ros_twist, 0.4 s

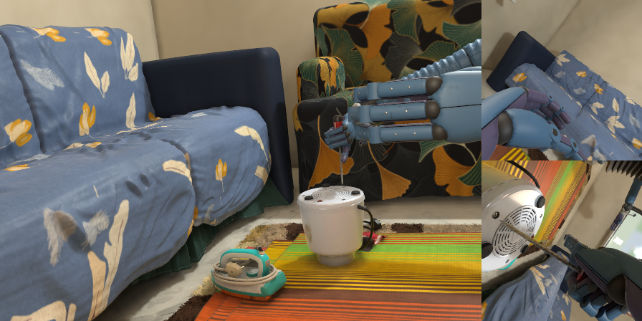R 817 -504 349, 86 41 -32, -45 89 -6, 0, tips 60 116 88, 22 36 58, 6 35 52, -12 34 47. L 498 432 576, 76 -64 -8, -64 -76 -6, 50, tips 15 -9 144, 23 -74 142, 6 -74 142, -11 -75 137. Camera 435 1004 638, 38 -90 -19, -92 -36 -12

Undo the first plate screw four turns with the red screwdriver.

right_twist: {linear: {x: 0.007, y: -0.023, z: 0.031}, angular: {x: -0.01, y: 0.03, z: -0.33}}
right_gripper: {position: 0.000}
right_thumb: {thumb_x: 0.000, thumb_y: 0.000, thumb_z: 0.000}
right_index: {index_x: 0.000, index_y: 0.000, index_z: 0.000}
right_middle: {middle_x: 0.000, middle_y: 0.000, middle_z: 0.000}
right_ring: {ring_x: 0.000, ring_y: 0.000, ring_z: 0.000}
left_twist: {linear: {x: 0.002, y: -0.003, z: 0.000}, angular: {x: 0.00, y: 0.00, z: 0.00}}
left_gripper: {position: 0.050}
left_thumb: {thumb_x: 0.000, thumb_y: 0.000, thumb_z: 0.000}
left_index: {index_x: 0.000, index_y: 0.000, index_z: 0.000}
left_middle: {middle_x: 0.000, middle_y: 0.000, middle_z: 0.000}
left_ring: {ring_x: 0.000, ring_y: 0.000, ring_z: 0.000}
